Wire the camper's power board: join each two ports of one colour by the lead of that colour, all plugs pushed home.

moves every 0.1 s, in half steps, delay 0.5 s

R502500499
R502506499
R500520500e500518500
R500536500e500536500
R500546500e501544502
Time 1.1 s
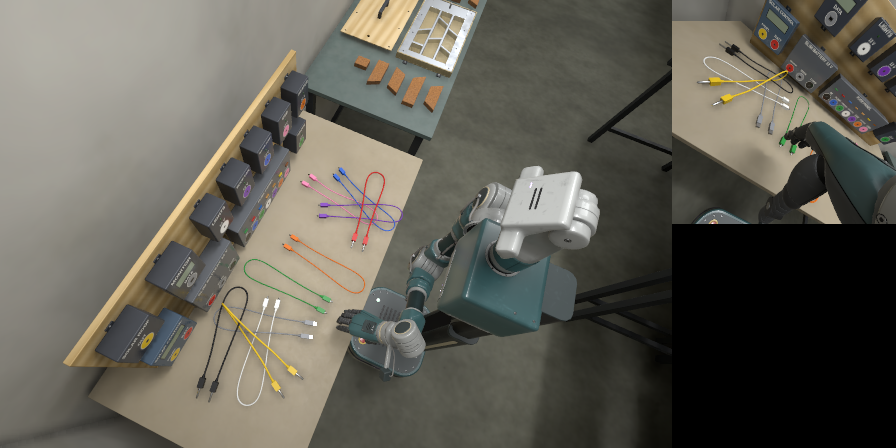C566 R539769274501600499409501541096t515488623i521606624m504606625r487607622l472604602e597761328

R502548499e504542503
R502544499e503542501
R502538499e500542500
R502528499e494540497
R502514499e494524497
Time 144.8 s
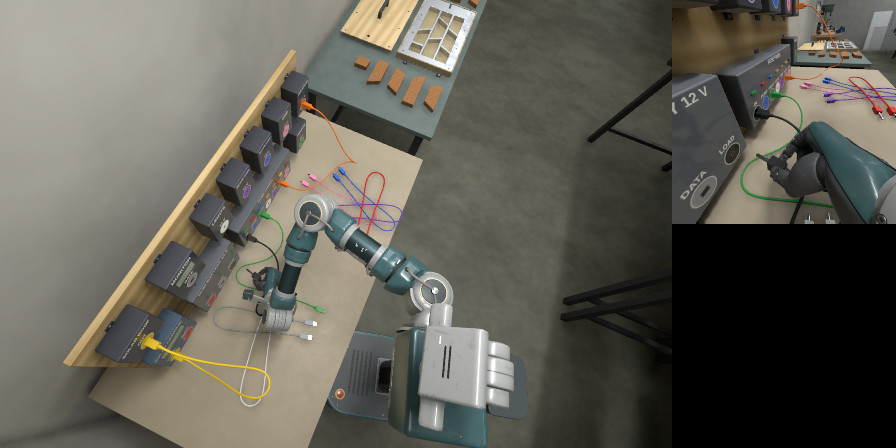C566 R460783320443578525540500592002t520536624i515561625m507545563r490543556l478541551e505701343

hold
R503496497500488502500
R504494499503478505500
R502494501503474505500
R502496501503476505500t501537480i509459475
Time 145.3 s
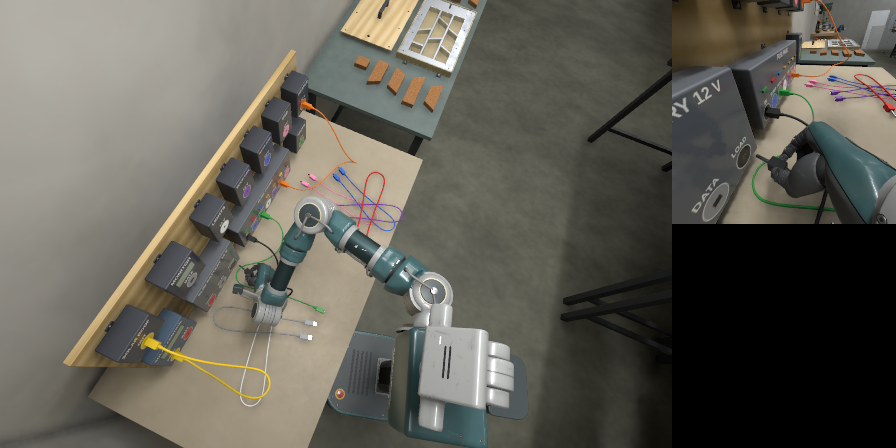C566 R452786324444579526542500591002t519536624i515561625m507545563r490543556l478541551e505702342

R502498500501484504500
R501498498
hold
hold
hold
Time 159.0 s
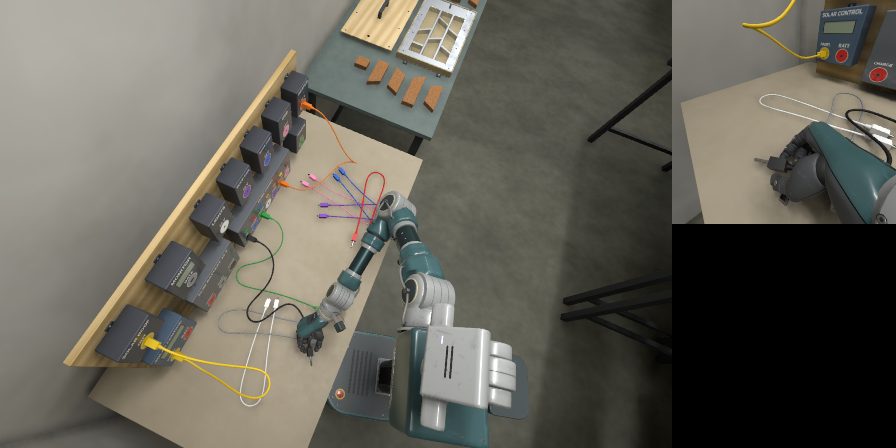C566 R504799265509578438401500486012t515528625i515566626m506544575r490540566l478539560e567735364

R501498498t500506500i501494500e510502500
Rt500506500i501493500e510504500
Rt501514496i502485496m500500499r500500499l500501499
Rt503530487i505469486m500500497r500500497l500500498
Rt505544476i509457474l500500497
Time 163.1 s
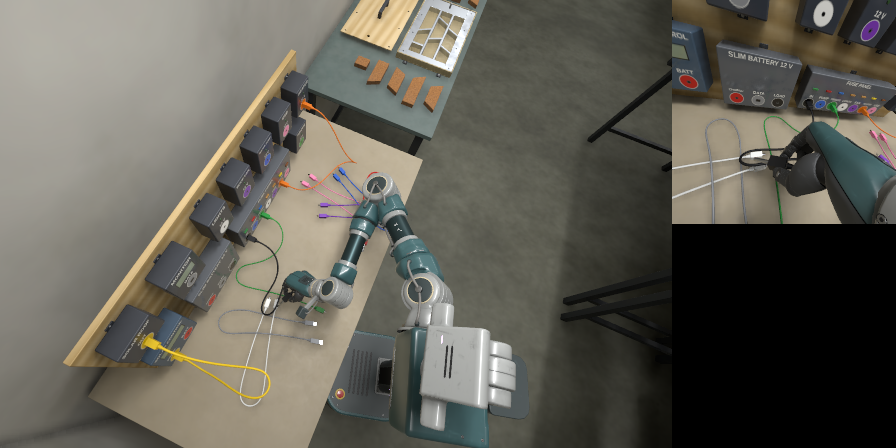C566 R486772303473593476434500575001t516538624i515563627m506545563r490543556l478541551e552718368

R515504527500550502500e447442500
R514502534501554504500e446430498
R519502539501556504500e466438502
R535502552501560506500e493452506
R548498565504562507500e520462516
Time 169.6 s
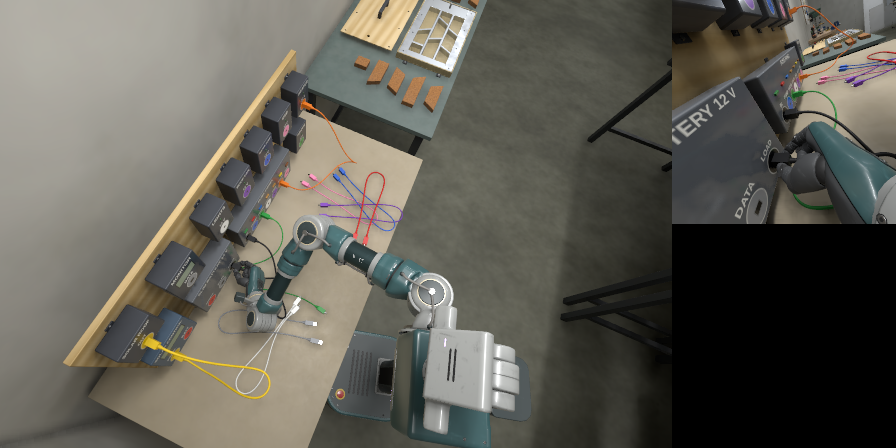C566 R440787327424552539545500589000t514546621i514571627m506545563r490543556l478541551e503716336

R506496490t500481503i501498499m500497508r500498506l501498507
R509486486t499480503i501499499m500499507r500499505l501499507
R514472482500502502500t499487502i501498499m500501505r500499504l500500505
R530458481498512499500t500496500i501494498r500500505l500500504e497478503
R546448475497524495500t500501500i501492498r500500503e486460491
R553454473494542491500i500497500r500500502l501500500e475460473
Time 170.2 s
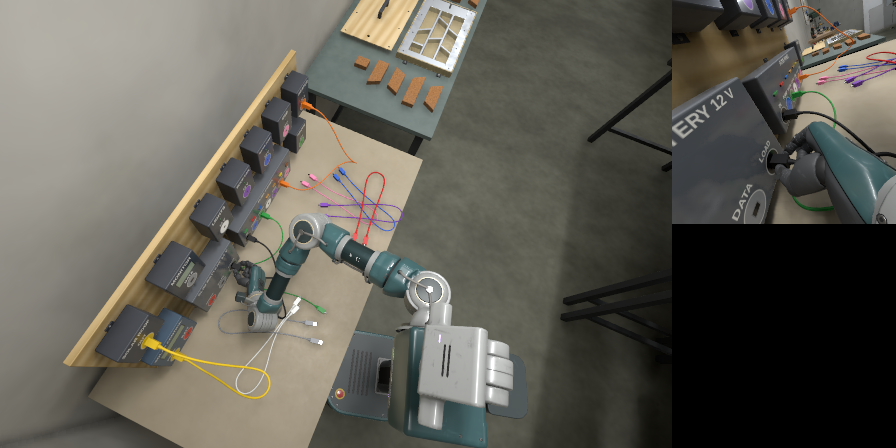C566 R440787327424552539545500589001t516540622i514569626m507543568r490542559l479540555e502714336

R555468473491556490500i499500501l500500498e470464460
R553480471489560488500e472468457
R554486469487562489500e474470457
R559490464486562491500e479472464
R560492459486562491500e485472471
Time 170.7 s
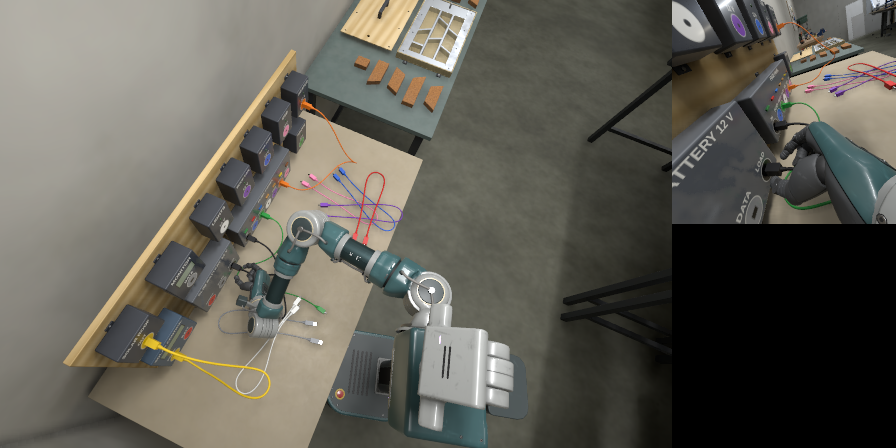C566 R448777323430554547556500583015t515525624i516567625m507543574r490541566l479539562e501708335

R561494455484560493500e489470478
R562498451483560496500e497486495
R562508449483560498500
R560520449483558498500
R552538449485554499500
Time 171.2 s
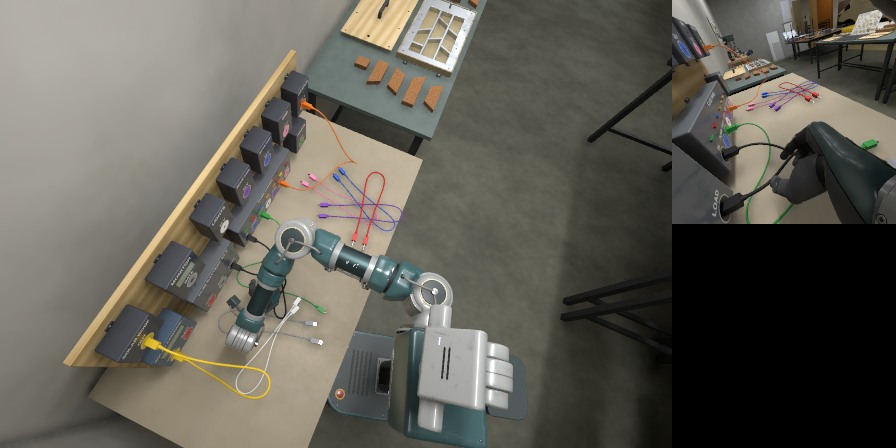C566 R462773316465565568589501546015t515526625i515568626m507543574r490541566l479539560e494699325

R542552449490550500500
R529556456494538501500
R517550465496528501500
R509536477498516500500
R507522486500508500500
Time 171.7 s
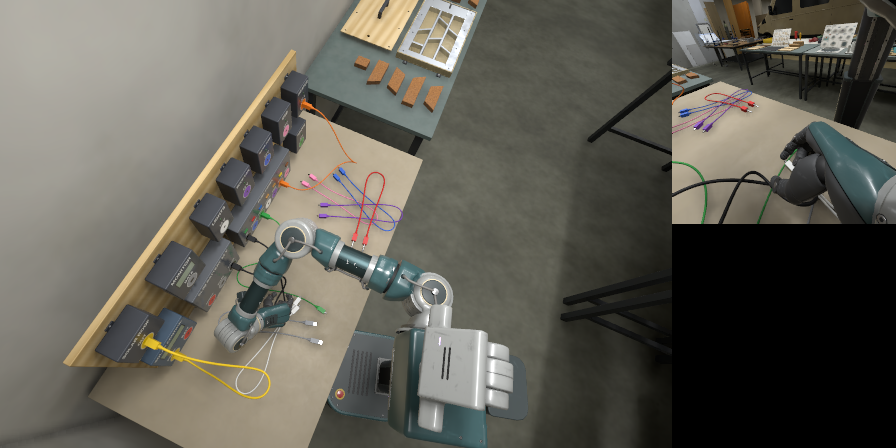C566 R481776303507576564599500488015t515526625i515568626m507543574r490541566l479539560e494698325

R504510493500504500500
hold
hold
R506504509
R510510518
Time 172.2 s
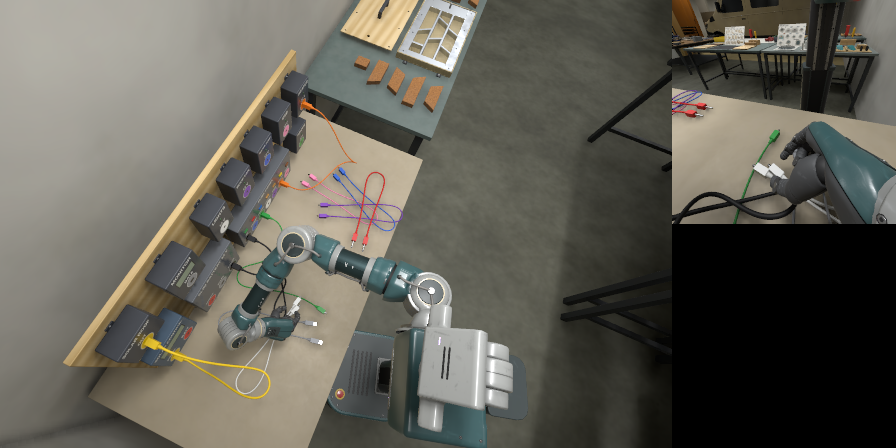C566 R487789293524579557592500462015t515526625i515568626m507543574r490541566l479539560e495709324

R515520529
R518530535500502500500
R517534531
R513532520
R509524510
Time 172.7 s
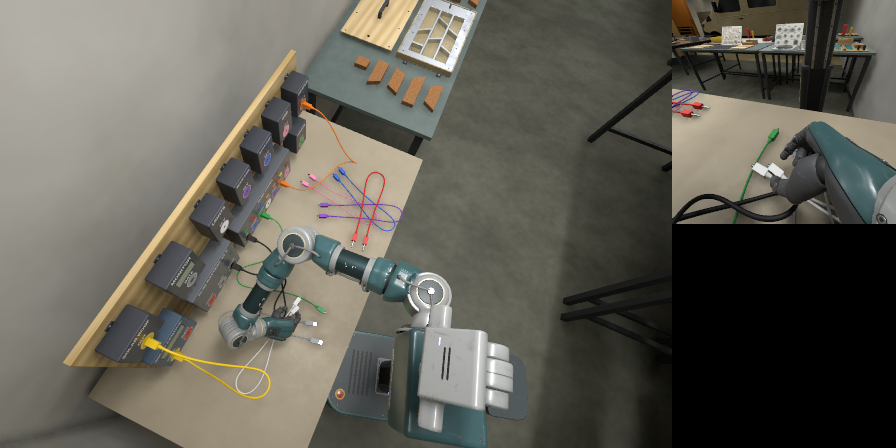C566 R488790294525579557592500461015t515526625i515568626m507543574r490541566l479539560e495710325

R505514505
R502506501502500501500
hold
R500502500
R500502500
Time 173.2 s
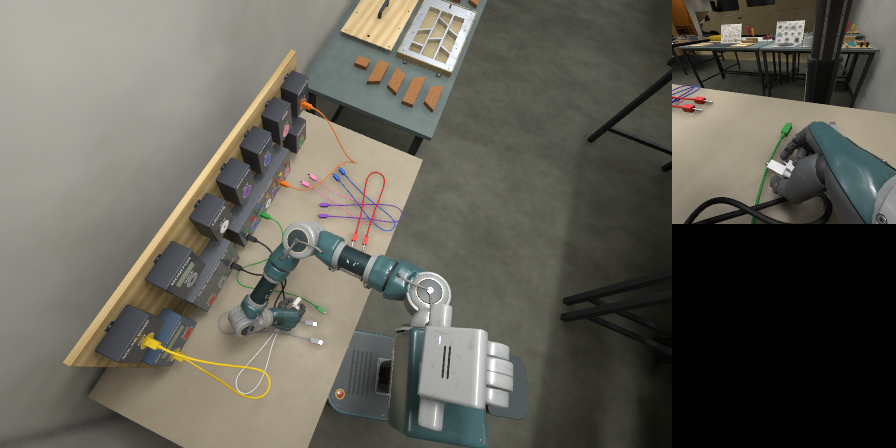C566 R491798302525579556592499460015t515526625i515568626m507543574r490541566l479539560e498713329

hold
R502500500
R502498500i501500499
hold
hold
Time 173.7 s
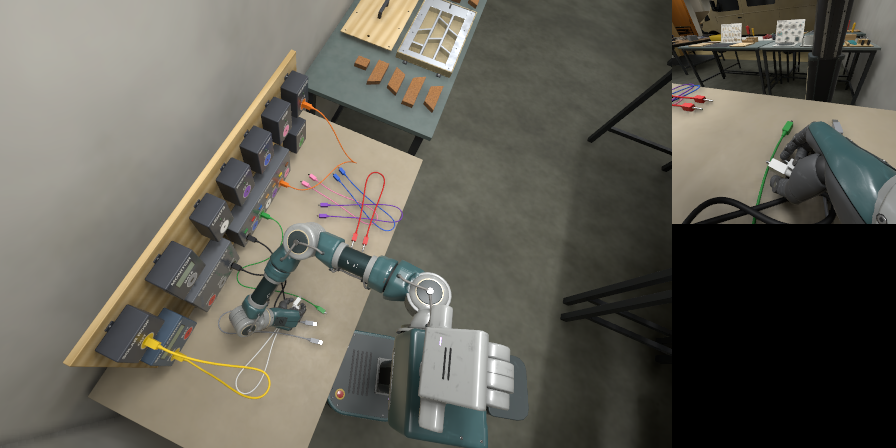C566 R492799302525578557592500460015t515526625i515568626m507543574r490541566l479539560e498714329

Ri500500501
Ri499500501
Rt500503500
R501498498t500506500i500494500
hold
R501498498t500505500i500493500
Rt500505500i500493500
R501498498t500505500i501493500
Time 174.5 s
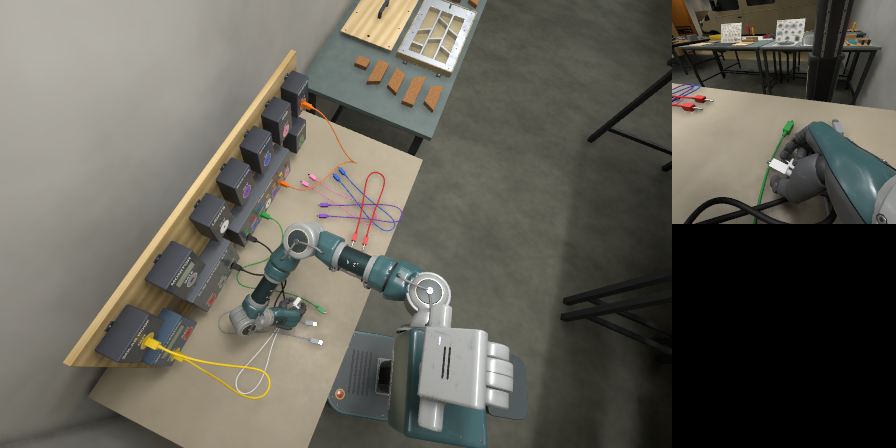C566 R492799303525578557592500460015t515526625i515568626m507543574r490541566l479539560e498714329

Rt500501499i501496499
Rt501513495i502486494m500500499r500500498l500500499
Rt503526489i505475488m500500497r500500497l501500497
Rt505535483i507468482
Rm500500497r500500497l501501497
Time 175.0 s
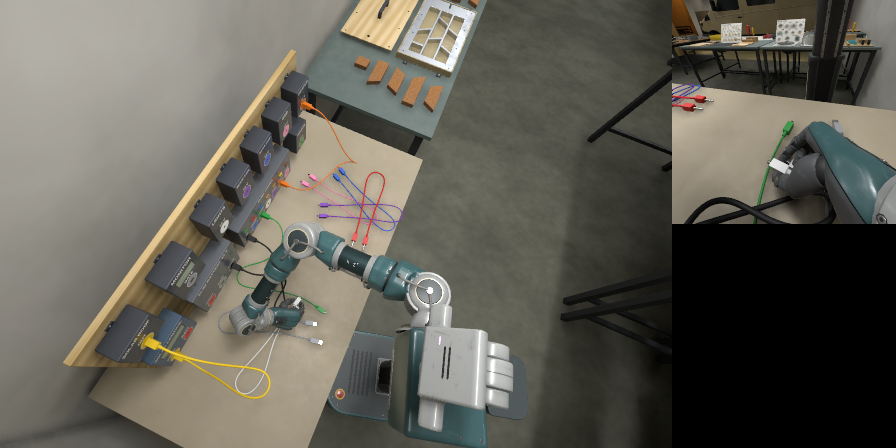C566 R492799303525578557592500460004t515533625i515560626m507543574r490541566l479539560e498714329

Rm500500497r500500497l501500497
Rt505533484m500500497l500500498
Rm500500497r500500497l500500498
hold
Rm500500497r500500497l500501498
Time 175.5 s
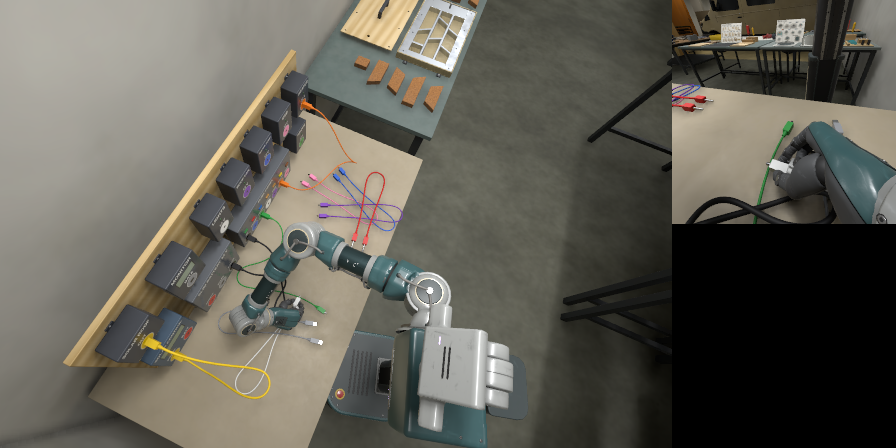C566 R491799303525578557592500460001t515535624i516557625m507544571r490540563l479539557e498714329

hold
Rm500500497r499501498l500501498
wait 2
Rm500501498r500501499l500501499
hold
R501496498
R501486498r500502499
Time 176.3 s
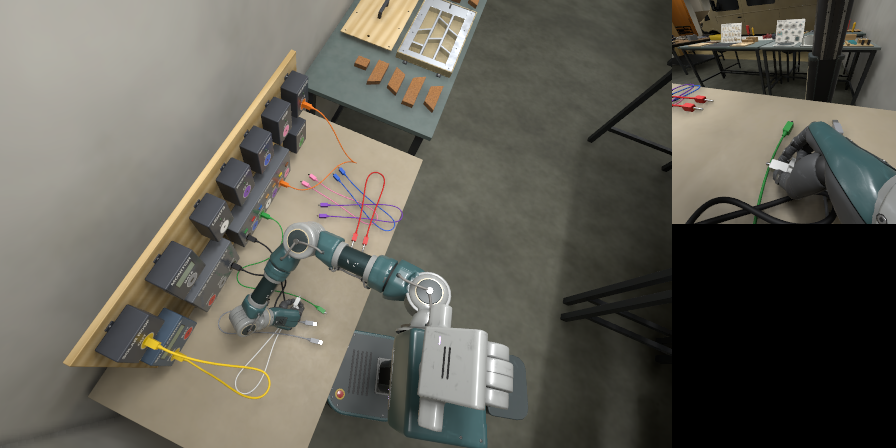C566 R491799303525578557592500460001t515535624i516557625m507544566r490540558l479540553e498714329

R504472501500498500500
R512456518500490500500
R524444540500480500500
R537446563500470500500
R545456580500464500500e536446557
R547466590502460500500
R544470592502456500500
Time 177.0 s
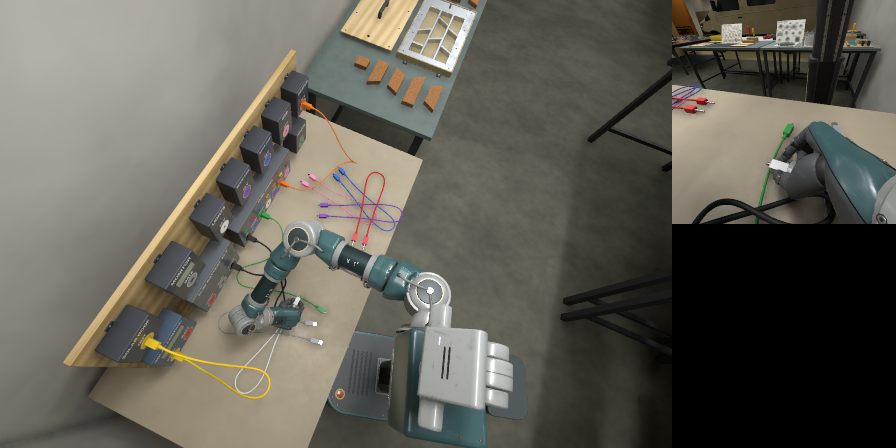C566 R491797303525578557592500460001t515535624i516557625m507545563r490543556l478542551e498712331

R538474592502452500500
R530478594502450500500
R518482594502448500500
R508486595502446500500
R499488593502444500500e596498558
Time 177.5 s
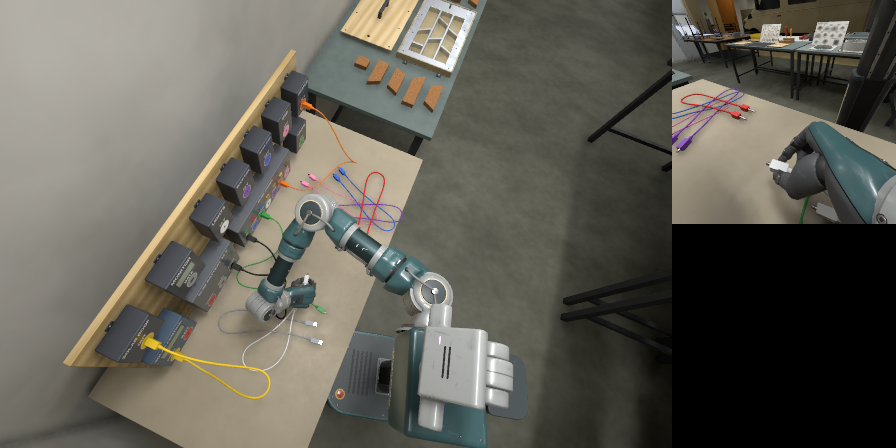C566 R500784321507579561599500488001t515535624i516557625m507545563r490543556l478542551e507699345

R490492591502442500500e622520564
R481494588502442500500e630524556
R470496585502444501500e626526541
R451498579504446501500
R432502571504450501500
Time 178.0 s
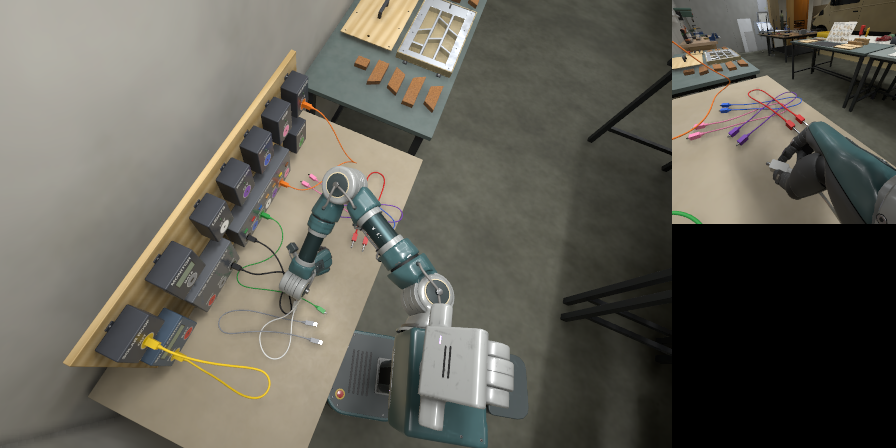C566 R506778348478579558594501535001t515535624i516557625m507545563r490543556l478542551e525690360

R420508562502458501500t506533484
R418512552502468500500
R427514541502480500500
R443514530502488501500
R461508517
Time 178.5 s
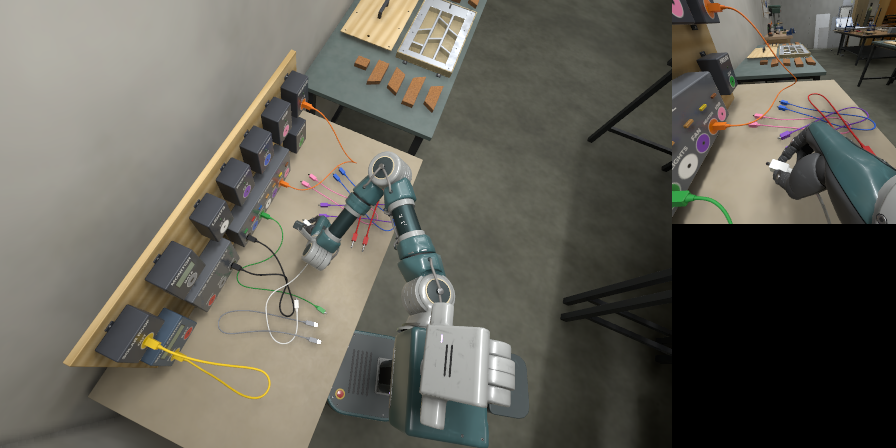C566 R499778368454579541568501574001t515535624i516557625m507545563r490543556l478542551e556695372

R478504509
hold
hold
hold
hold
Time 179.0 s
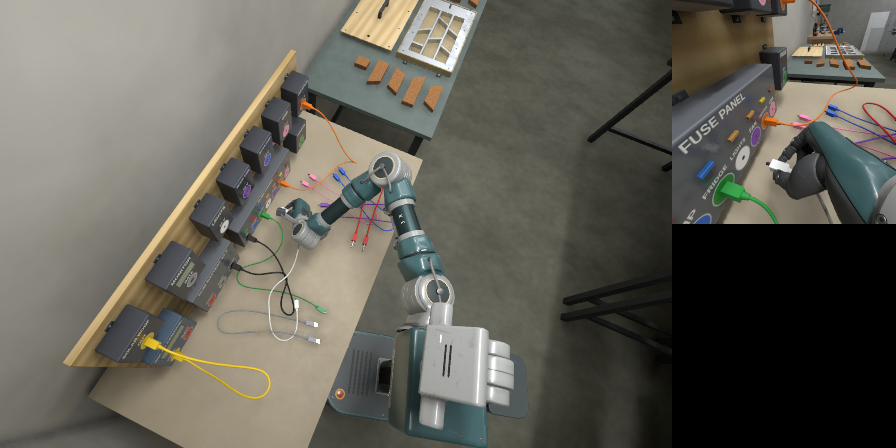C566 R477781383444579526542500591001t515535624i516557625m507545563r490543556l478542551e553695372

hold
hold
hold
hold
R493496504500494502500
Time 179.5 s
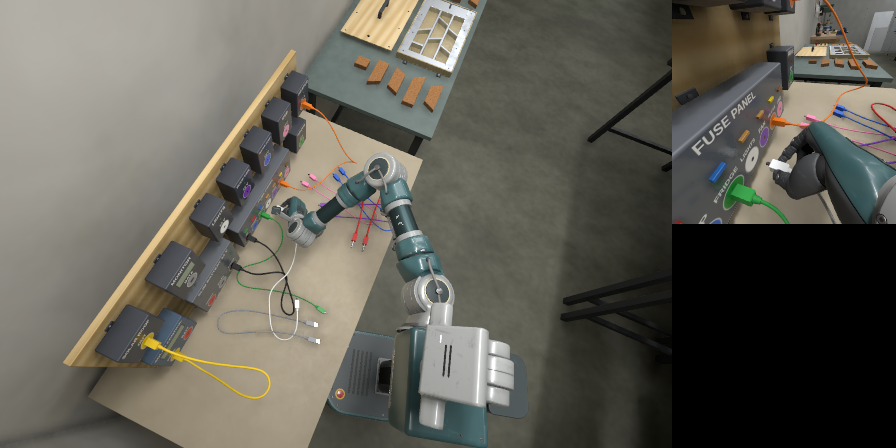C566 R474782384443578526541500591001t515535624i516557625m507545563r490543556l478542551e551695371

R485496508501488506500
R483494508503490505500e511510504
R487496505503494503500
R488496503
R490498502
R492498502
R492498502
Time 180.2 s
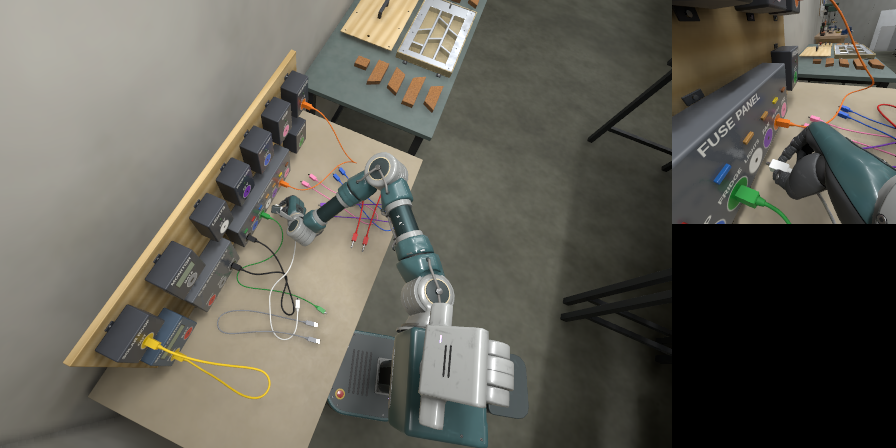C566 R473782385442577524539500592001t515535624i516557625m507545563r490543556l478542551e552695371

hold
hold
hold
R493498496500502502500
R487498495501506504500t508539478i509463477
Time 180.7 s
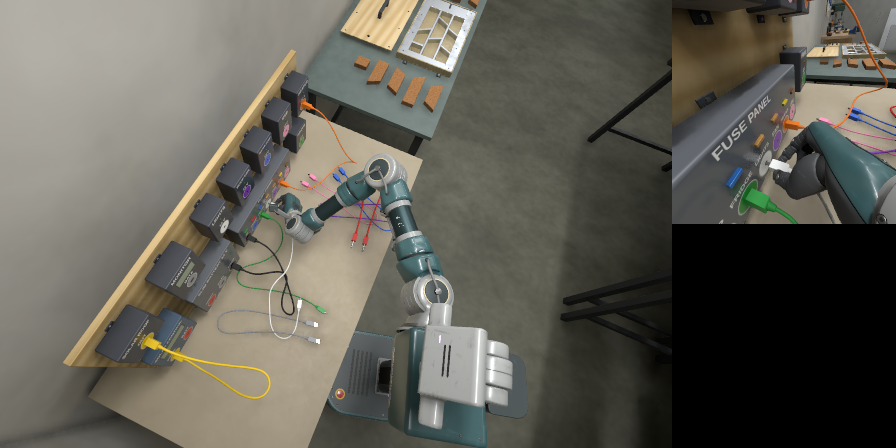C566 R469782387439576523535500594001t515535624i516557625m507545563r490543556l478542551e551696371

R482498494501506504500t508541476i509461475
R480498494
R483498496500500502500t508540477i509460474
Rt508538478i510458473
hold
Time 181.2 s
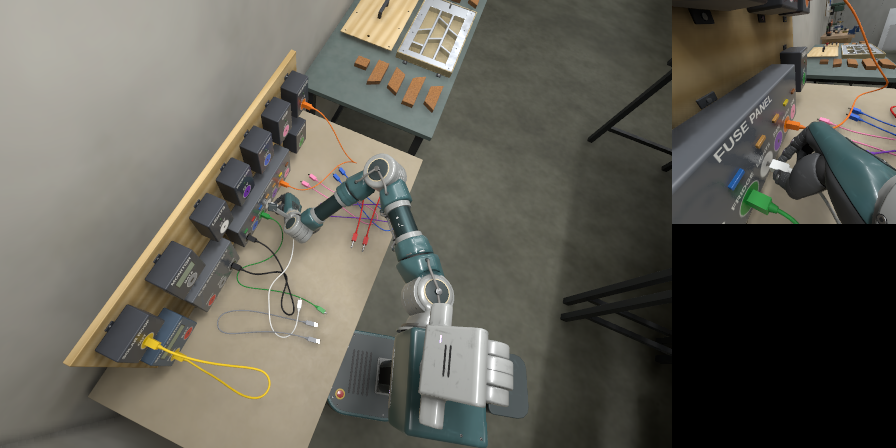C566 R468782387439576524536500593001t515535624i516558625m507545563r490543556l478542551e550696371

hold
R481496496t508536479
R474496494
R470498493
R465498492t506536479
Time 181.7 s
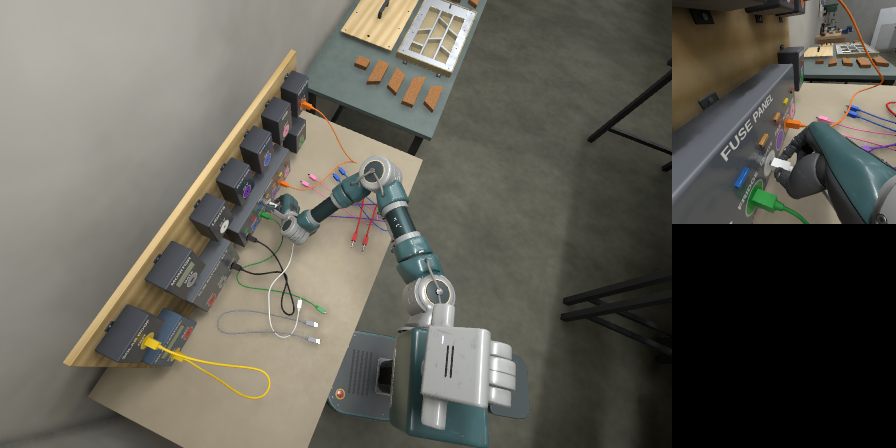C566 R467782387439575526539500592000t515538623i515560626m507545563r490543556l478542551e547697370

R472498492500498502500
R476496493
hold
Rt507529482i511449472
hold
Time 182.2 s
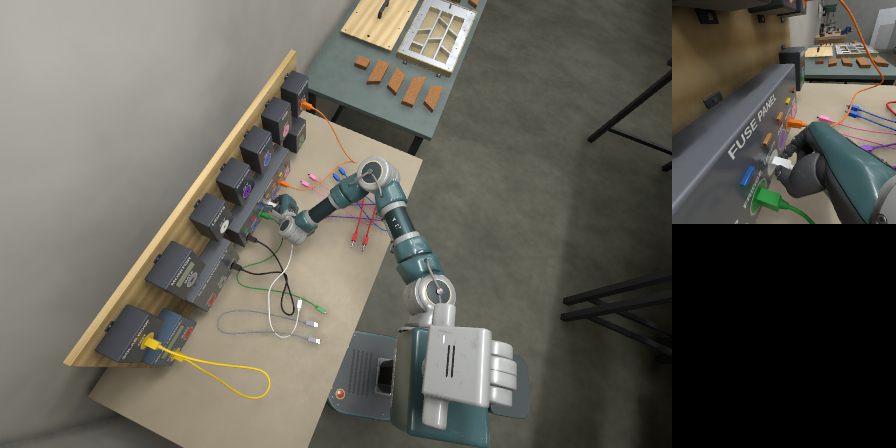C566 R466782386440575527540499592000t515542621i515564626m507545563r490543556l478542551e545697369

hold
R495498497t504518491i506466488
R508498500t501503499i501494499
R508498498t499500500i500501500
Rt500500499i500502500
R507486494t500499499i500502499
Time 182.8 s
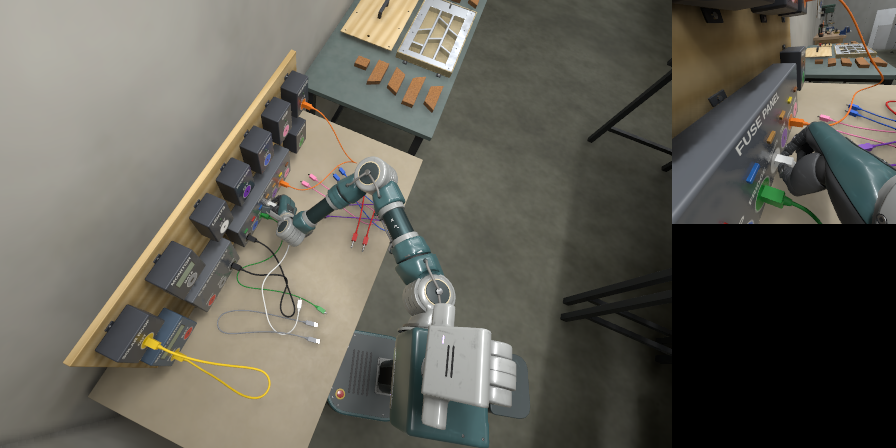C566 R465782386440575527541499591000t513546620i514568626m507545563r490543556l478542551e544697369

R516474490500502500500t500498500i500501500
R530462469500510500500t500490502i500502499m500499503r500498502l500499502
R540460442500522500500t501487503i501500499m500499506r500499504l500499503
R540472417500536500500t502488503i501497499r500498507l501497504
R539490403500546500500t502492502i501495500m499500506l501499505
